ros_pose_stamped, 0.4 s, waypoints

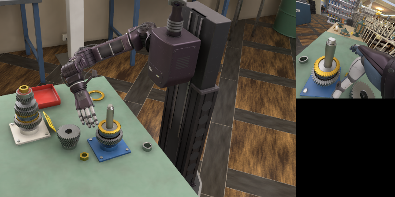R 439 95 157, -35 26 -90, 32 94 14, 81, tips 13 -31 88, 18 110 90, 4 111 91, -11 111 88, -26 106 69. Base. Camera 846 1045 992, -46 -68 -58, -86 50 10
pose: {position: {x: 0.4395, y: 0.0946, z: 0.1574}, orientation: {x: -0.143, y: -0.964, z: -0.105, w: 0.199}}
gripper: {position: 0.0806}
thumb: {thumb_x: 0.0128, thumb_y: -0.0313, thumb_z: 0.0884}
index: {index_x: 0.0182, index_y: 0.1101, index_z: 0.0902}
middle: {middle_x: 0.0038, middle_y: 0.1112, middle_z: 0.0909}
ring: {ring_x: -0.0107, ring_y: 0.1110, ring_z: 0.0878}
little: {little_x: -0.0260, little_y: 0.1056, little_z: 0.0690}
base: {forward: 0.0000, left: 0.0000, turn_left: 0.000}

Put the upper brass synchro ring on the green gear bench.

pose: {position: {x: 0.4224, y: 0.1038, z: 0.1610}, orientation: {x: -0.169, y: -0.921, z: -0.114, w: 0.331}}
index: {index_x: 0.0182, index_y: 0.1102, index_z: 0.0901}
middle: {middle_x: 0.0038, middle_y: 0.1112, middle_z: 0.0910}
ring: {ring_x: -0.0107, ring_y: 0.1111, ring_z: 0.0877}
little: {little_x: -0.0256, little_y: 0.1064, little_z: 0.0682}
base: {forward: 0.0002, left: -0.0001, turn_left: 0.000}
